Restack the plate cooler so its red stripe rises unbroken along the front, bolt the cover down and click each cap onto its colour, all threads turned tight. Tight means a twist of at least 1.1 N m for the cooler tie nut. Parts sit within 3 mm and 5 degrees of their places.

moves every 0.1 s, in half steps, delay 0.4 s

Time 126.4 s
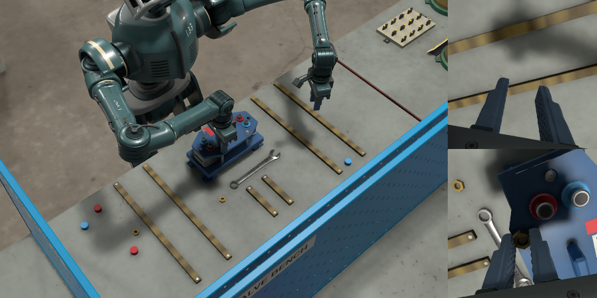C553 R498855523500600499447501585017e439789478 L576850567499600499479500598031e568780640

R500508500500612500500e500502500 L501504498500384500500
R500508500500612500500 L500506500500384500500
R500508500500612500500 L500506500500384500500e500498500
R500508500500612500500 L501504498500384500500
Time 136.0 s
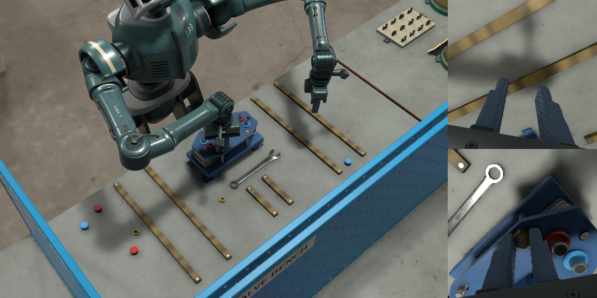C553 R498856523500600499400500496017e438798478 L576854567498600499500499400031e568780639

hold
hold
R500500500500500500510
R500498500500500500503
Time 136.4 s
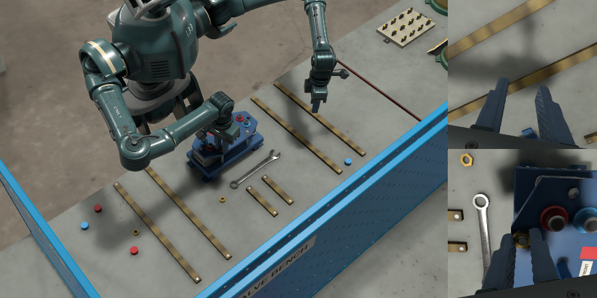C553 R498856523500600499421501561017e438799478 L576854567498600499500499400031e568780639

hold
R500494500
R500490500500492500505
R500492500500456500500
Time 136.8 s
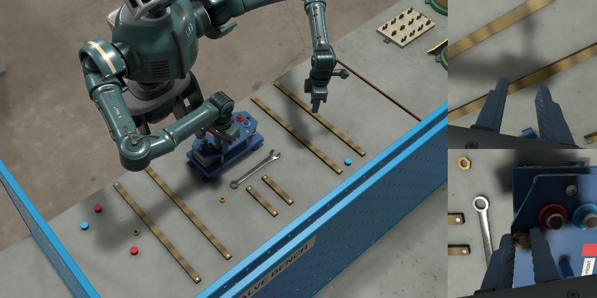C553 R498856523500600499422501562023e438799478 L576854567498600499500499400031e568780639

R500498500500414500500
R500502500500392500500
R500500500500388500500
R500500500500388500500
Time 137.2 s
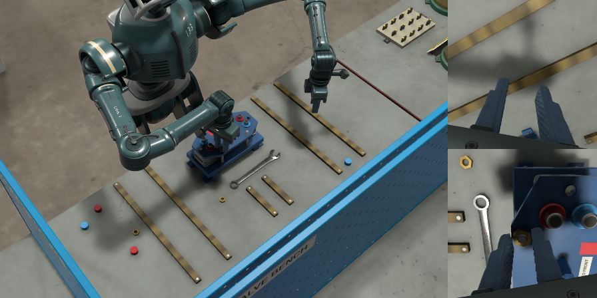C553 R498855523500600499419501558025e438799478 L576854567499600499500499400031e568780639

R500500500500388500500
R500500500500386500500
R500500500500388500500
R500500500500386500500e498488499
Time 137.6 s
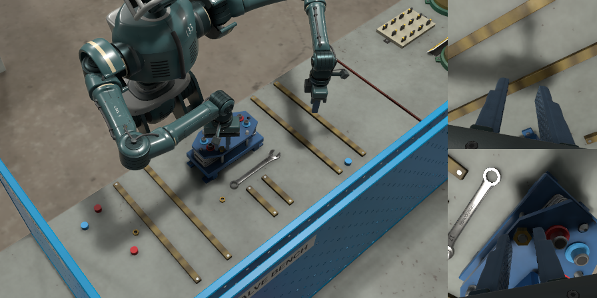C553 R498855523500600499401500487025e438797478 L576854567499600499500499400031e568780639

R500500500500386500500
R500500500498386499500
R500502500500388500500
R500500500500388500500
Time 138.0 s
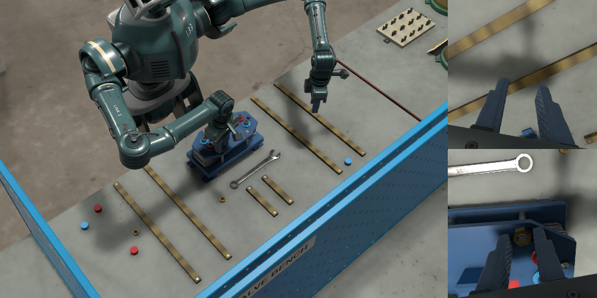C553 R498855523500600499441499420025e438796478 L576854567498600499500499400031e568780639

R500500500500388500500
R500500500500388500500
R500500500500386500500
R500500500500386500500
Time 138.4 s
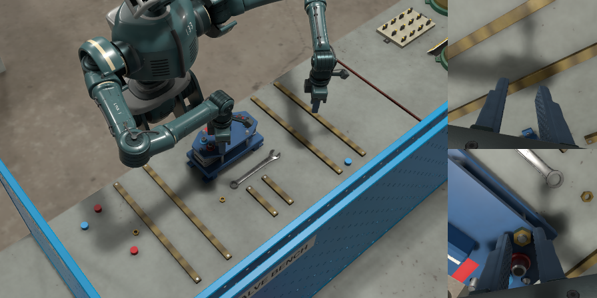C553 R498855523500600499517499401025e439794478 L576854567498600499500499400031e568779639

R500500500500388500500
R500500500500388500500
R500500500500386500500
R500502500500386500500
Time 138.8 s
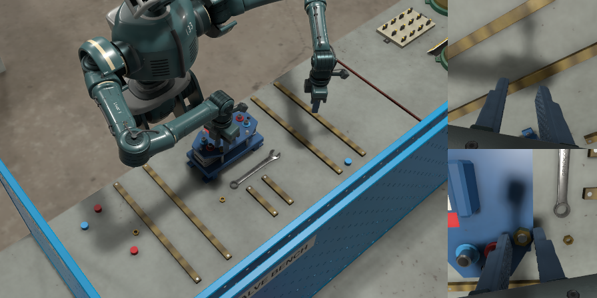C553 R498855523500600499583499444025e439793478 L576854567498600499500499400031e568779639

R500504500500386500500
R500504500500386500500
R500504500500386500500
R500504500500386500500
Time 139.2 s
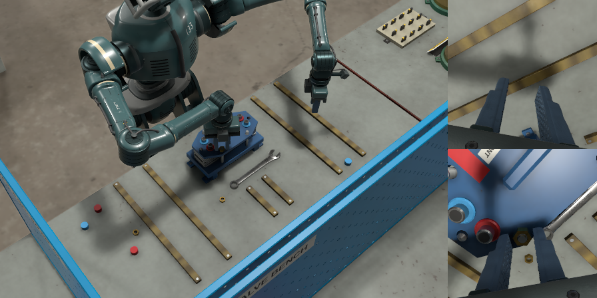C553 R498855523500600499598500521025e439793478 L576854567498600499500499400031e568779639

R500504500500394500500
R500502500500432500500
hold
R500500500500496500500
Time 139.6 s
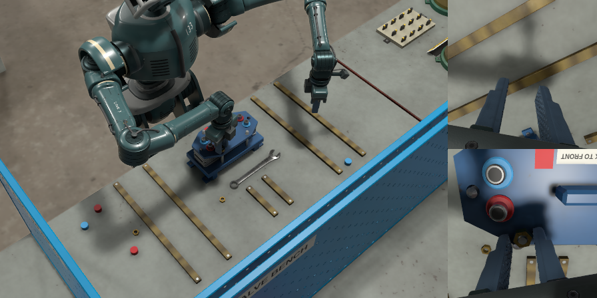C553 R498856523500600499552500585025e439792478 L576854567498600499500499400031e568779639

R500500500500500500475
hold
hold
hold
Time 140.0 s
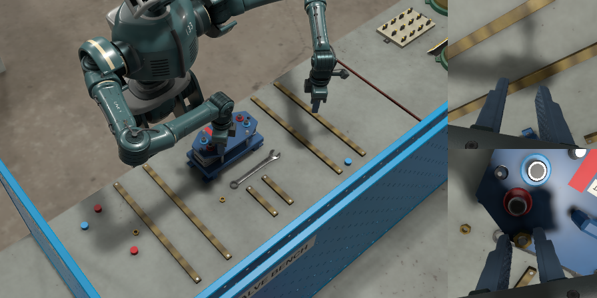C553 R498856523500600500515500599025e439792478 L576854567498600499500499400031e568779639

hold
hold
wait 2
R500500500500508500500
R500500500500544500500
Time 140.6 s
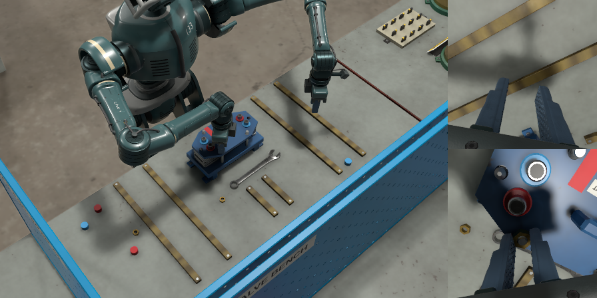C553 R498856523500600500515500599017e439792478 L576854567498600499500499400031e568779639

R500500500500584500500e503494500
R500500500500608500500 Le499502502
R500500500500614500500
R500500500500614500500
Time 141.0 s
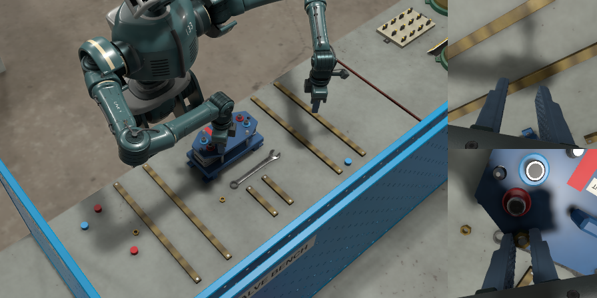C553 R498856523500600500520500598017e439792478 L576854567498600499500499400031e568779639

R500500500500614500500
R500500500500612500500
R500500500500612500500
R500500500500614500500
